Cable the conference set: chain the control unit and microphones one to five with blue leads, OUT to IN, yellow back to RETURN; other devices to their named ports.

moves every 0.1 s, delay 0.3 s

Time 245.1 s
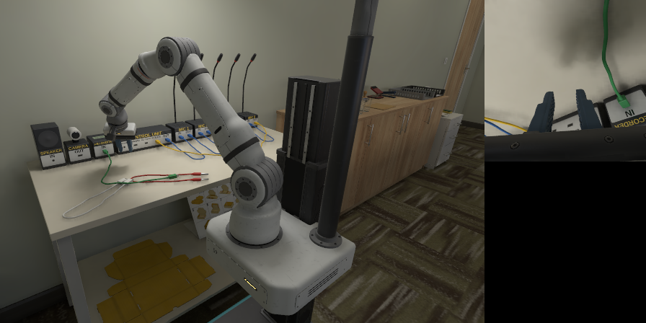C523 R393608525501590543400499505028e460506458

R554500473500532499500
R554501473500532500500
R553502473499532500500
R549504475499530499500
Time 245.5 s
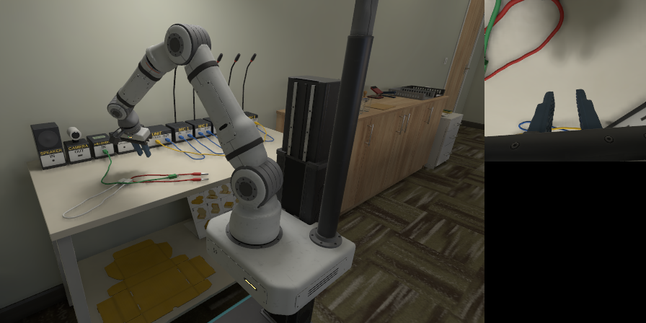C523 R413607515519591538410500545028e468500452

R534510482499522499500
R520515490499513499500
R508512496
R502504499500502500500
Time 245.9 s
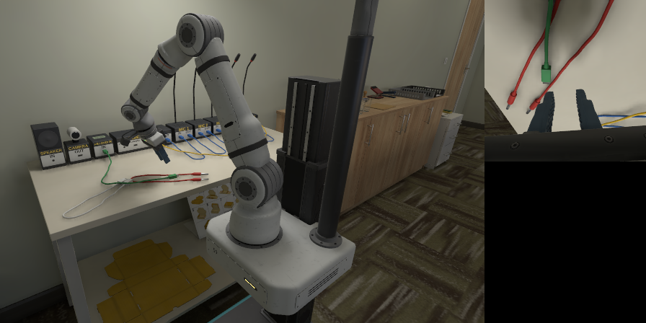C523 R435609504534591526440499580028e475496450

R500500499
hold
R500501500
R500508498500501500500
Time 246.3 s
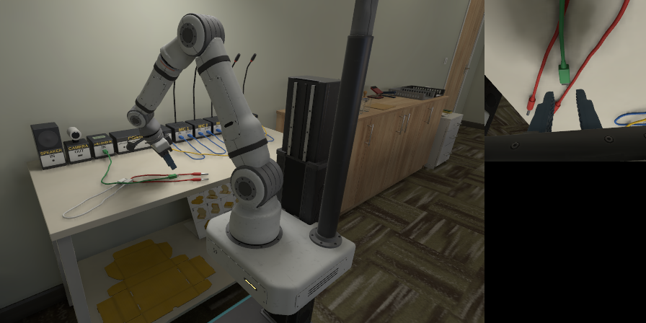C523 R437612503535591524444500583028e474496451

R500516496500502500500
R500518496
R500517498
R500515500
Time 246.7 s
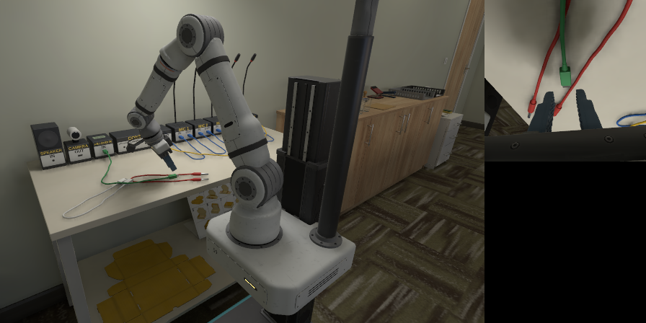C523 R438617502536590523446500584028e473497452

R500513501
R500508500
R500503500
hold
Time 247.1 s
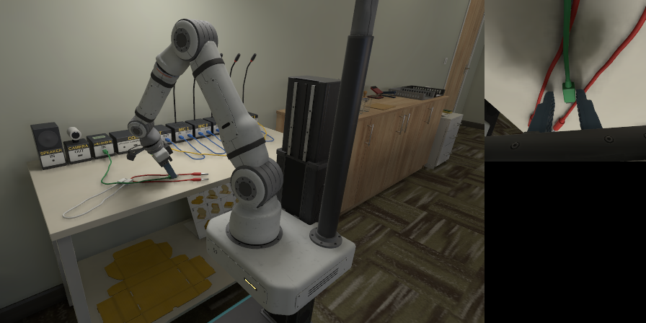C523 R438622502536590523446500584028e469500454

hold
R500500500500500500472
hold
hold
hold
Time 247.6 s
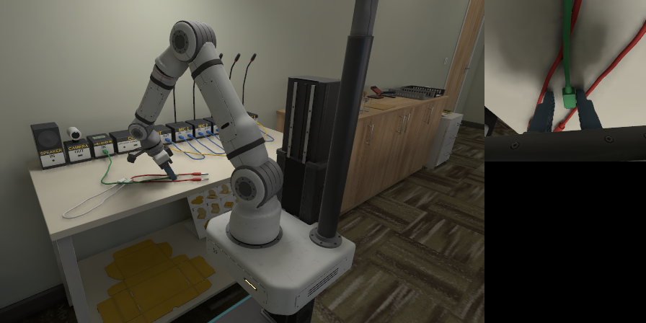C523 R438623502536591523446500584028e469500454

hold
hold
R500497500
R500486500
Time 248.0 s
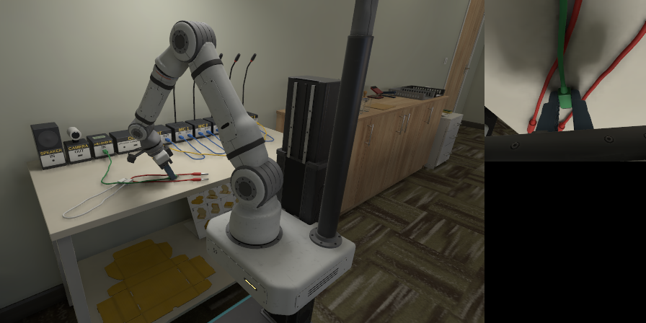C523 R438623502536591523446500584015e469500454

R500473499
R498460493500496500500
R494452486500492500500
R491451477500487500500
R488455472500483499500
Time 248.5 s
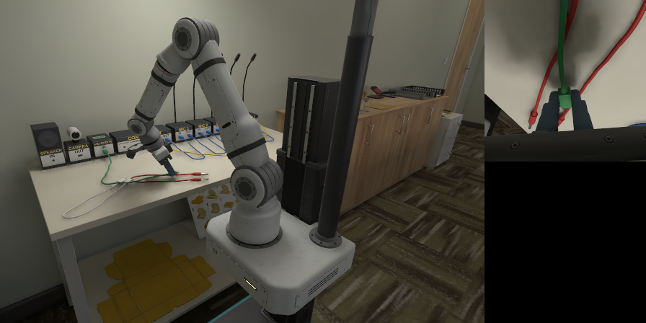C523 R437613501535591524444500583015e474496450

R486456471500480499500
R483455474499477500500
R480456484499473500500
R477461497500470500500
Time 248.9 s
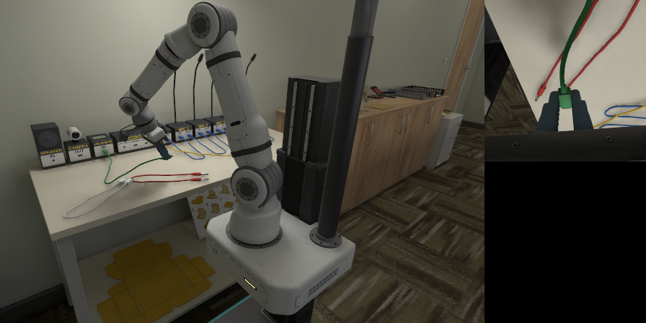C523 R433595491530590531429500570015e487489437

R476480521500471500500
R478499542500475500500
R481512553500478500500
R484516553501480500500
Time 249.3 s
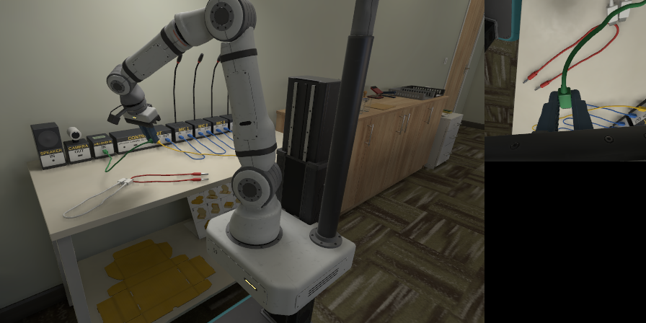C523 R424577486515591540406500535015e495487433

R486519551501481500500
R486521551501481500500
R487522551501481501500
R487523551501482501500
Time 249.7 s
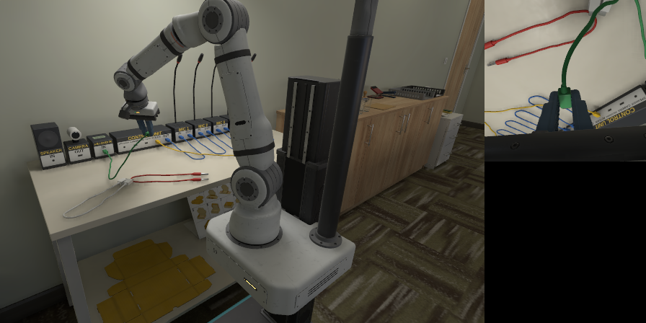C523 R415584510501591542400501500015e486490442

R487524550500482500500
R487525549500481500500
R488525549501481500500
R488525549501482500500
